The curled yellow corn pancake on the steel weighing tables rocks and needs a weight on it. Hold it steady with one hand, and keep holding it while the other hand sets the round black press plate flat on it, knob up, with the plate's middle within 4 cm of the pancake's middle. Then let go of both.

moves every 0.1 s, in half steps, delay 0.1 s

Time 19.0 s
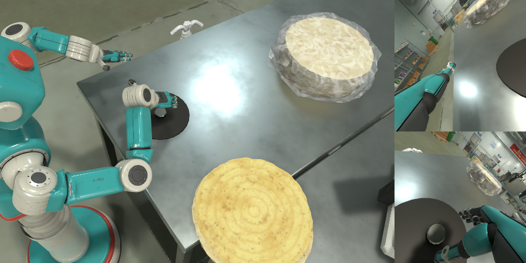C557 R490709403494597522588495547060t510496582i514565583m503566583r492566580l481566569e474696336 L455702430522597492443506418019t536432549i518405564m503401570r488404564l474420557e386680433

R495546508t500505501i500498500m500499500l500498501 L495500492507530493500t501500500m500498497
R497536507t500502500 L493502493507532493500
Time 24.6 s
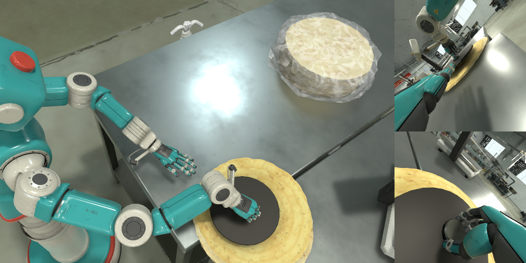C557 R551713325514597519591495458033t510509582i514551583m503552583r491546580l481546572e479687303 L502722353532591474417540538019t537432549i518405564m503402571r489405564l474418555e432692400

hold
L494498499m500501500
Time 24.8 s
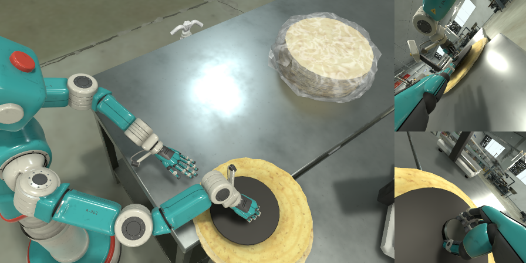C557 R551713325514597519591495458033t510509582i514551583m503552583r491546580l481546572e479687303 L503722352532591474417540539019t537432549i518405564m503401570r489405564l474418555e433692399

Lm500498497
Lm500501500
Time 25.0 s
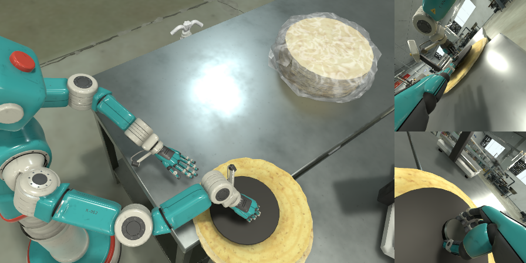C557 R551713325514597519591495458033t510509582i514551583m503552583r491546580l481546572e479687303 L503722352532591474417540539019t537432549i518405564m503402571r489405564l474418555e433692398

Lm500497496
hold
R491494501 L488498500
R490494504 L487498501
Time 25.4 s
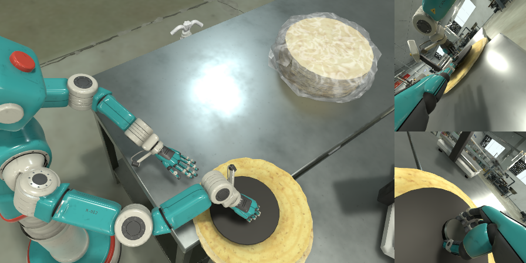C557 R550713325514597519591495458033t510509582i514551583m503552583r491546580l481546572e479687303 L503722352532591474417540539019t537432549i518405564m503401570r489405564l474418555e433692399

L488500500
hold
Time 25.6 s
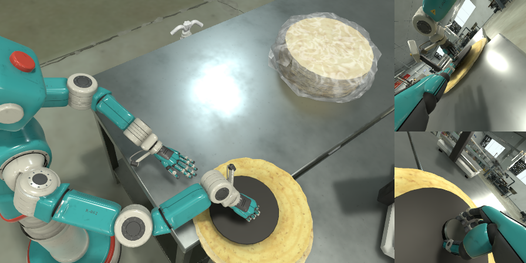C557 R550713325514597519591495458033t510509582i514551583m503552583r491546580l481546572e479687303 L503722352532591474417540539019t537432549i518405564m503401570r489405564l474418555e432692399

hold
Lm500501500
R493494500 L493496500m500498497
